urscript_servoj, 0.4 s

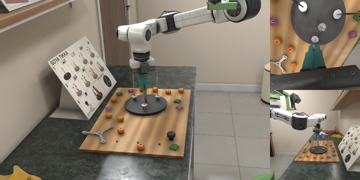R joints 38 73 -89 109 -105 96 134, 717 132 956, 0 0 -100, -90 -44 0, 3. Torso joints 456. Base. Camera 475 1346 1494, 20 -89 -41, -98 -20 -6
servoj([0.6560, 1.2823, -1.5476, 1.9051, -1.8338, 1.6825, 2.3435])
rq_move(246)
set_torso([0.456])
set_base([0.000, 0.000, 0.0000])

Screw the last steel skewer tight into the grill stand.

servoj([0.6553, 1.1791, -1.4670, 1.9089, -1.9135, 1.7879, 2.9929])
rq_move(204)
